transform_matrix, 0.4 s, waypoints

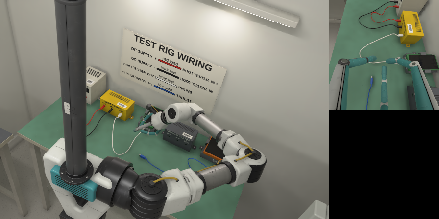R 528 22 146, 15 57 -81, 85 -49 -18, 25, tips 0 -31 200, 12 6 199, -11 6 200. Base. Camera -427 -312 1233, 71 18 -68, 38 -91 16
matrix: 0.501 0.852 0.153 0.528 0.659 -0.491 0.570 0.022 0.560 -0.185 -0.807 0.146; gripper: 0.025; thumb: 0.000 -0.031 0.200; index: 0.012 0.006 0.199; middle: -0.011 0.006 0.200
base: 0.000 0.000 0.000

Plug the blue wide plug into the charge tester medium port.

matrix: 0.108 0.992 0.058 0.489 0.882 -0.123 0.456 -0.059 0.459 0.002 -0.888 0.061; thumb: 0.000 -0.030 0.199; middle: -0.011 0.007 0.200
